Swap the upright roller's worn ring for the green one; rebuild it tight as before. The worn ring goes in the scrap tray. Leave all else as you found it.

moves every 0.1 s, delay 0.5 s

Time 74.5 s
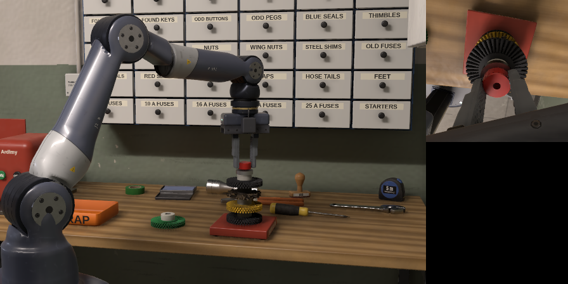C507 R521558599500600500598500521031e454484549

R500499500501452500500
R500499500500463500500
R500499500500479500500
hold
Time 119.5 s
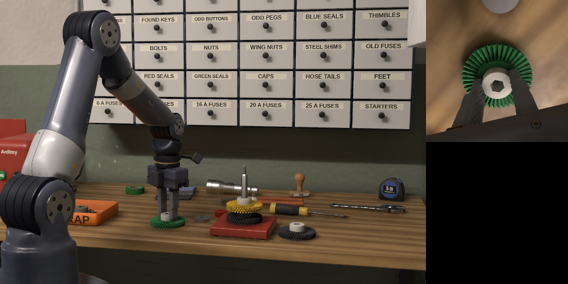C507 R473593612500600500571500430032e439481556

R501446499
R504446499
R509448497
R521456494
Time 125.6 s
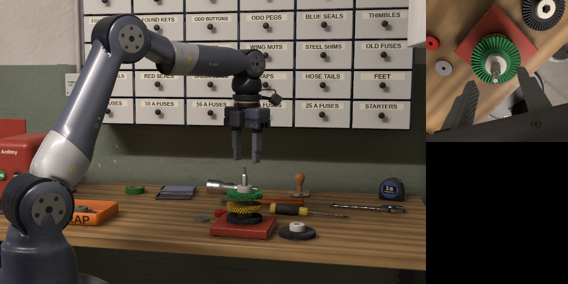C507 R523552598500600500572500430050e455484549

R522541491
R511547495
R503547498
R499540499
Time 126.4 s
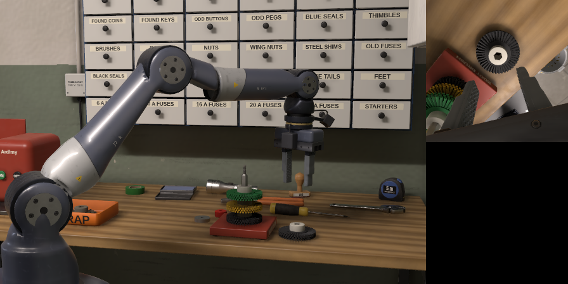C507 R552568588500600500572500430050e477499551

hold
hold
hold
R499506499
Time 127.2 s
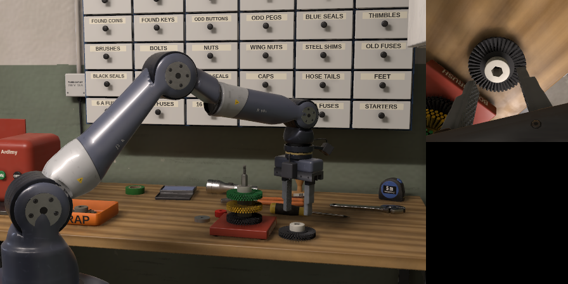C507 R552583587500600500572500430050e479502552

R499507499
hold
hold
R500499500500500500460
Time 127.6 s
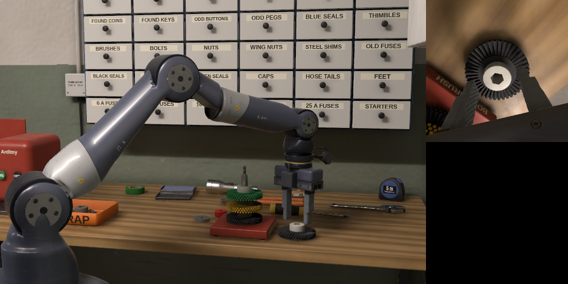C507 R552590588500600500571500430050e480503552

R500499500500500500460
R499500499500500500460
R499499499500500500462
hold
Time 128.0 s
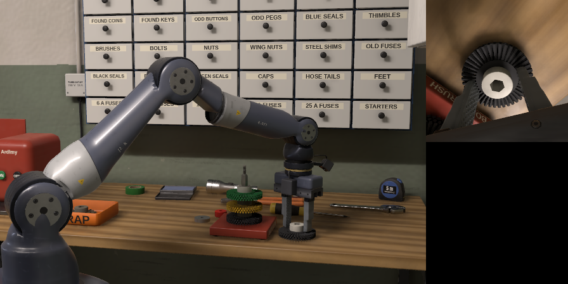C507 R552593587500600500571500430050e481505553

hold
hold
hold
R499491500
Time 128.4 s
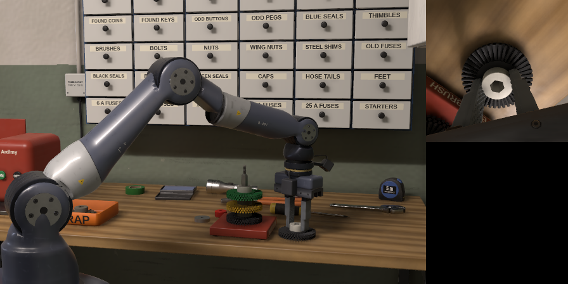C507 R552593588500600500571500430033e481505553

R499481500
R499467500
R500456499
R500449499
R499448500
R498448501
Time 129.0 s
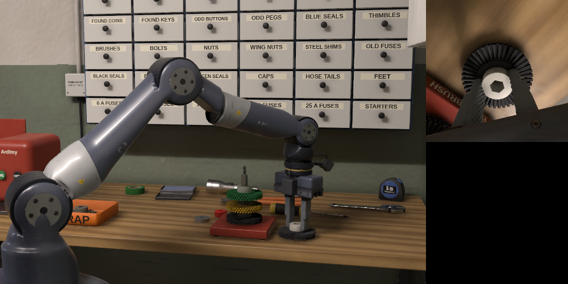C507 R552592587500600500571500430032e481504553

R494451502
R486454504
R476458508
R465470512
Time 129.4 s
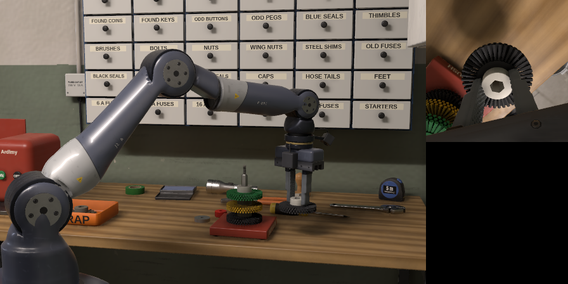C507 R552574587500600500571500430032e478500551

R456484515
R452495517
R454503516
R465510512
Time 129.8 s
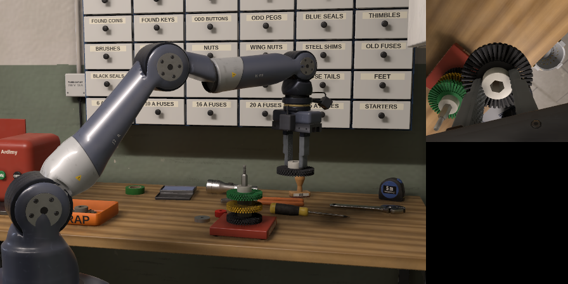C507 R550555588500600500571500430032e474497550

R477514507
R489511503
R496506501
hold
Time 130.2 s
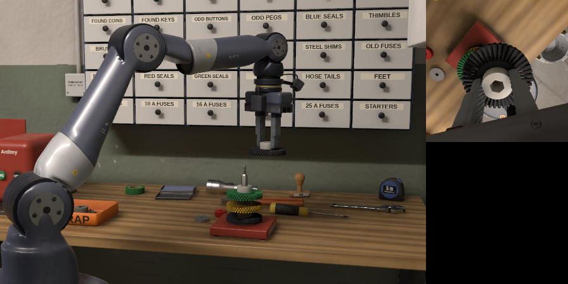C507 R534544594500600500571500430032e461487549

hold
hold
R500501499
R501503499500499500500
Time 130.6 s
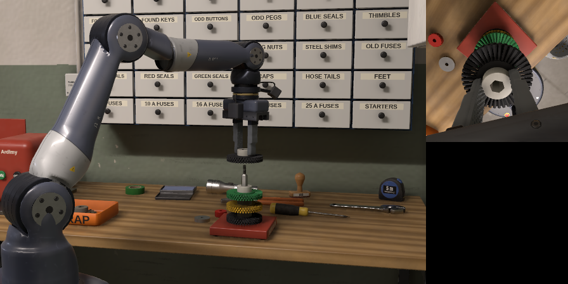C507 R521550599500600500571500430032e454483549

R501508499
R500512499
R499514499
R499514499
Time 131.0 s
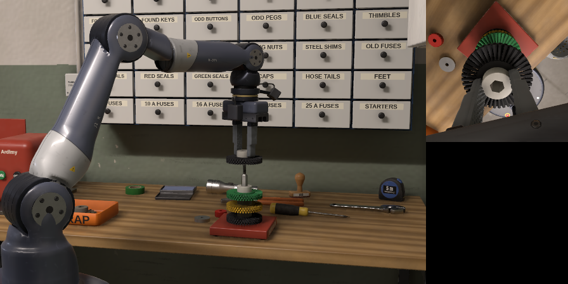C507 R520550599500600500571500430032e454483549

R499512500
R500508500
R500504499
hold
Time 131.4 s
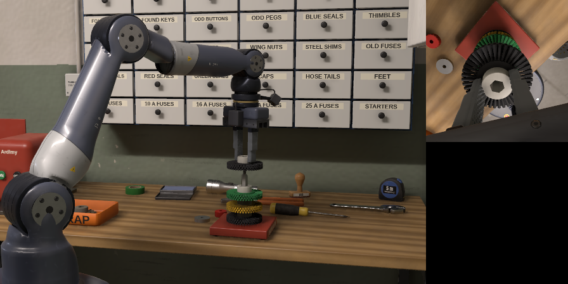C507 R521554599500600500572500430032e454484549

hold
hold
R499507500
R499514500
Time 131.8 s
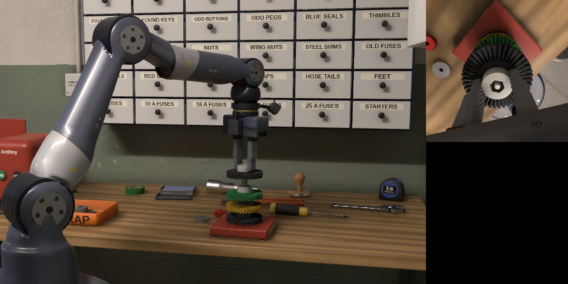C507 R521559599500600500572500430032e455484550

R499512499
R500505499501500499518
R500502499
R499500499500500500500
hold
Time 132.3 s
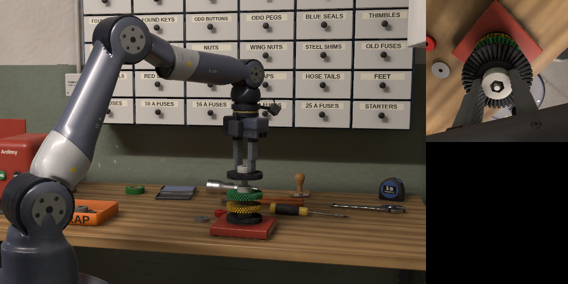C507 R521561599500600500572500430032e455484550

R500499500
hold
hold
hold
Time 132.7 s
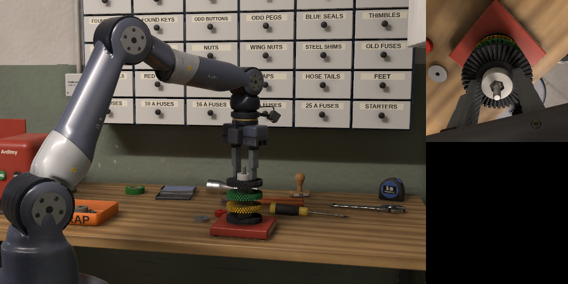C507 R521564599500600500572500430041e455484550

R499494499
R499487499
R500476499
R498470502500500500504
R487473511500501500500
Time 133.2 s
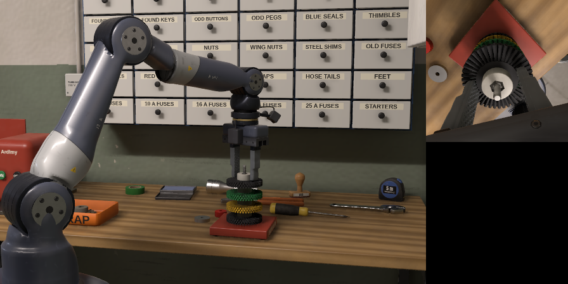C507 R521564599500600500572500430050e456484550

R475481521500502500500
R466490530500503500500
R460498535500503500500
R460510535500504500500
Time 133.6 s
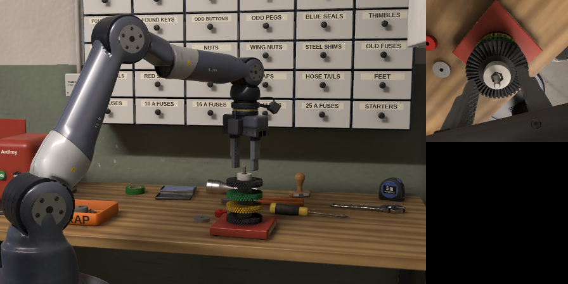C507 R521559599500600500572500430050e455484549

R464522531500504500500
R473537523500504501500
R483548514500505501500
R492553505501505500500
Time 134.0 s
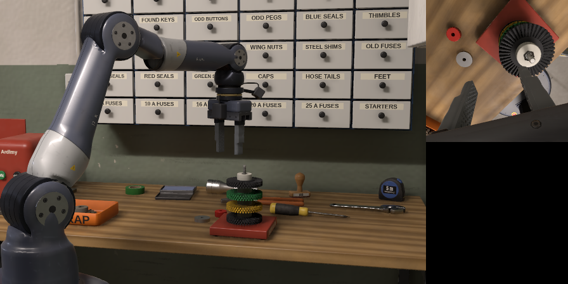C507 R509550609500600500569500428054e449482551

R497554501501504500500
R499545499501503500500
R500535498500502500500
R500520498
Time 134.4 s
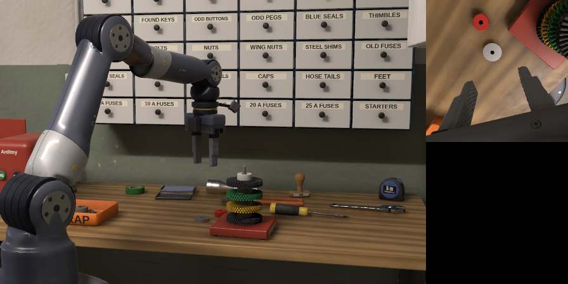C507 R496562621500600499565499424054e445483557

R500508499
hold
hold
hold
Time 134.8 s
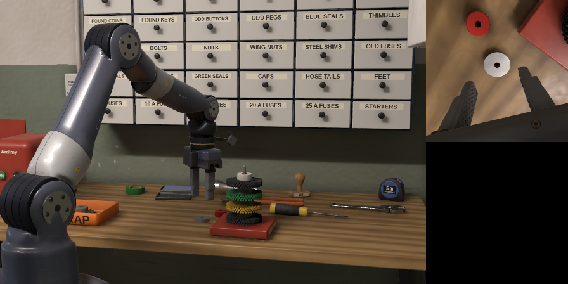C507 R494584623500600500560500420054e448487562

R500505500
R500512500
R500517500
R500517500
R500513500
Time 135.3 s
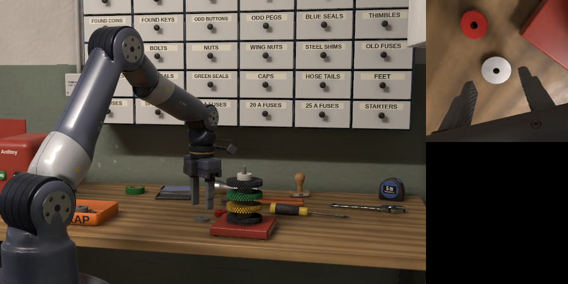C507 R494588622500600500560500420054e450488564

R499507499
hold
R500500499
R500499499500500500460
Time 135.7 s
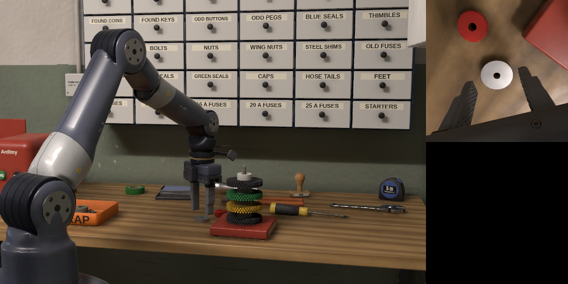C507 R494592623500600500560500420054e451490566

R500499499500500500460
R500499500500500500460
R500499500501500500460
R500500499501500500490
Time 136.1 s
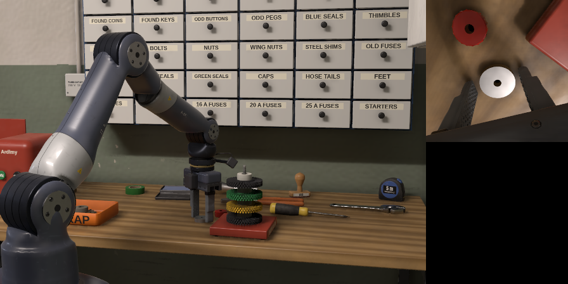C507 R494597623500600500560500420054e452491567

R500500499500500500490
R500500499500500500490
R500500499500500500500
hold
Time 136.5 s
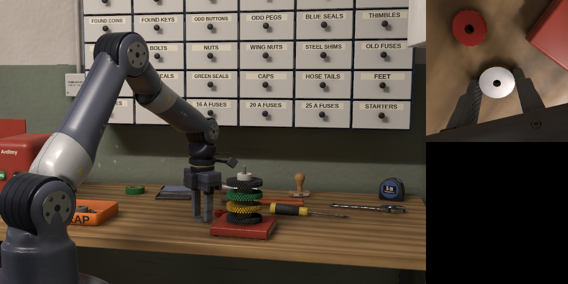C507 R494597623500600500560500420041e452491567

hold
hold
hold
R499491499
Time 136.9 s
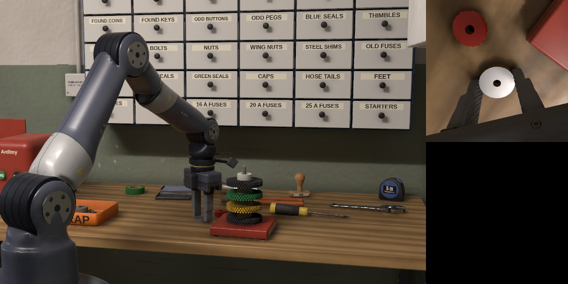C507 R494597623500600500560500420040e452491567

R500480499
R500466500
R500455500
R500448500
R500446499
R502447497
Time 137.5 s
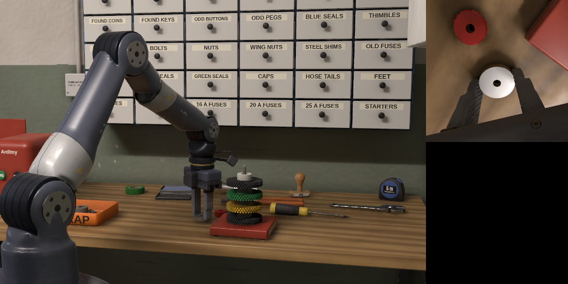C507 R494595623500600500560500420040e452491566

R506449495
R513454488
R521460480
R530474472
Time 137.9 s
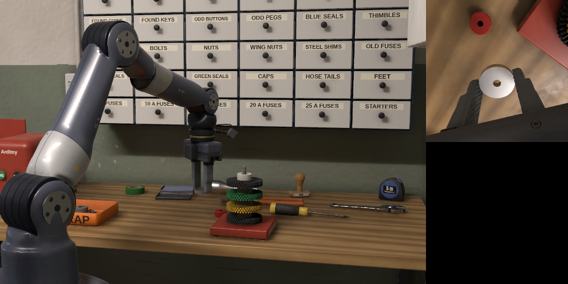C507 R494577623500600500560500420040e447486561

R536487467
R538498466
R536504467
R528511473
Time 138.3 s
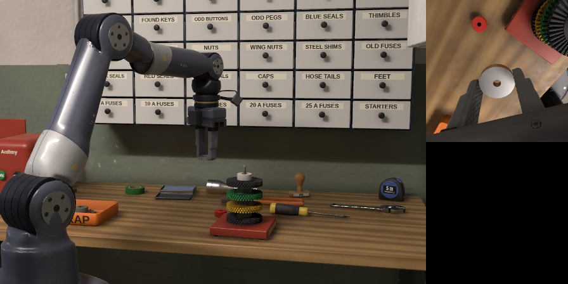C507 R498553619500600500560500420040e445482555

R518515482
R508511492
R502505497
hold
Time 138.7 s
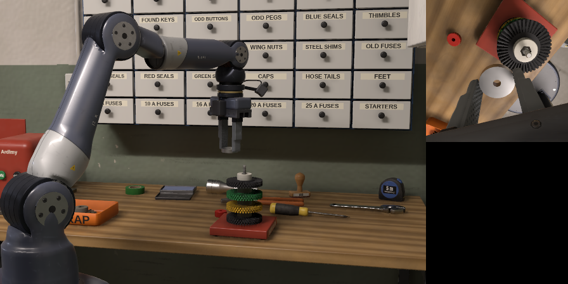C507 R514549605500600500560501420040e450482551

hold
hold
R499501499
R499503499
